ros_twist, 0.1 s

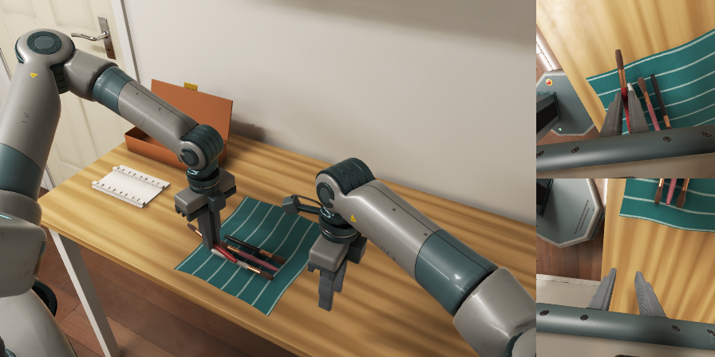R 543 -10 113, 0 0 -100, 94 35 0, 36. L 473 293 58, 0 1 -100, 99 13 0, 11. Base. Camera 140 -330 778, 49 61 -61, 78 -63 -1

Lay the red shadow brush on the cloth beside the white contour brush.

right_twist: {linear: {x: 0.000, y: 0.000, z: 0.000}, angular: {x: 0.00, y: 0.00, z: 0.00}}
right_gripper: {position: 0.036}
left_twist: {linear: {x: 0.021, y: -0.162, z: -0.009}, angular: {x: 0.00, y: 0.07, z: 0.50}}
left_gripper: {position: 0.000}
cmd_vel: {linear: {x: 0.000, y: 0.000}, angular: {z: 0.00}}
